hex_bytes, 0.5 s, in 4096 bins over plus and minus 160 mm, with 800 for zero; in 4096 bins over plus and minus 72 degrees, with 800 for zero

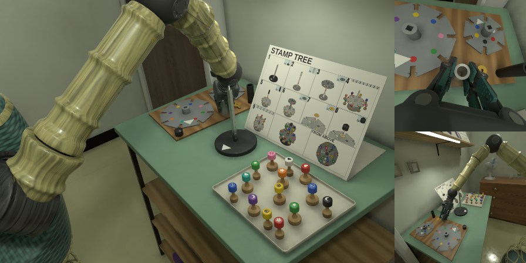R -12 726 1298, -14 81 57, 97 0 22, 25. Base. Camera 779, -8 54 84, 99 15 0

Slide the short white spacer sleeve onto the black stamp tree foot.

8BB7E668980C8047F7FFF800800800
